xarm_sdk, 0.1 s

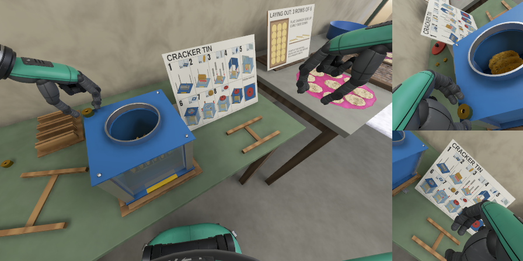R 364 -290 301, 0 0 -100, 88 48 0, 31, tips 15 24 124, 23 70 125, 7 70 125, -10 40 66, -22 39 59. L 459 241 218, 0 -1 -100, -61 79 -1, 34, tips 16 -22 125, 23 -71 125, 6 -71 125, -10 -40 63, -22 -40 57. Base. Head -7 42. Camera 152 -10 474, 62 -9 -78, -12 -99 2
right.set_servo_cartesian([363.5, -290.3, 300.6, 179.9, -0.2, 118.6])
right.set_gripper_position(271)
right.move_thumb(15.1, 24.3, 124.4)
right.move_index(23.5, 70.0, 125.1)
right.move_middle(6.5, 69.9, 125.3)
right.move_ring(-9.9, 39.9, 65.9)
right.move_little(-21.8, 38.8, 59.1)
left.set_servo_cartesian([459.0, 240.8, 217.8, -179.7, -0.3, -142.4])
left.set_gripper_position(303)
left.move_thumb(15.9, -22.0, 124.6)
left.move_index(23.3, -71.3, 125.4)
left.move_middle(6.3, -71.0, 125.3)
left.move_ring(-9.9, -39.7, 63.0)
left.move_little(-21.9, -39.8, 57.0)
base.move(0.0, 0.0, 0.0)
head.move(-7.0, 42.2)

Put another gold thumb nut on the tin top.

right.set_servo_cartesian([363.4, -290.4, 300.7, 179.9, -0.2, 118.6])
right.move_thumb(15.2, 24.2, 124.4)
right.move_ring(-9.9, 39.9, 66.1)
right.move_little(-21.3, 38.9, 58.6)
left.set_servo_cartesian([458.1, 265.0, 238.4, -179.6, -0.3, -138.2])
left.set_gripper_position(294)
left.move_thumb(15.8, -22.2, 124.6)
left.move_index(23.4, -70.2, 125.4)
left.move_middle(5.8, -71.2, 124.9)
left.move_ring(-9.9, -39.6, 65.1)
left.move_little(-21.1, -39.2, 59.3)
base.move(-0.2, 0.1, 0.0)
head.move(-7.0, 42.1)
